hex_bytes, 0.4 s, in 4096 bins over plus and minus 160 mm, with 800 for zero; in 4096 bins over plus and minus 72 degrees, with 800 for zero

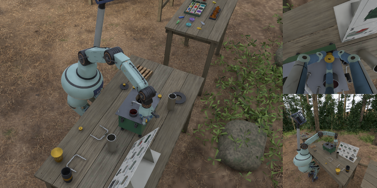R 89 1384 1116, 1 100 0, -95 1 -30, 21, tips 0 -19 146, 16 8 146, -17 8 146. Base. Camera 1575, 3 71 70, 100 -5 0

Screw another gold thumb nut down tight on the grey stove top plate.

7FE80C7FF804803CF7F4A800800800800800800800800800800800800
